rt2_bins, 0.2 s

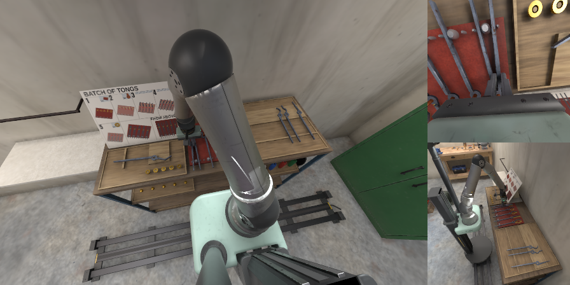R 417 177 35, 0 0 -100, 6 100 0, 9. Base. Camera 1 137 685, 52 -10 -85, -19 -98 0

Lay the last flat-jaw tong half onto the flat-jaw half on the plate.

0 128 128 126 128 128 128 255 128 128 128
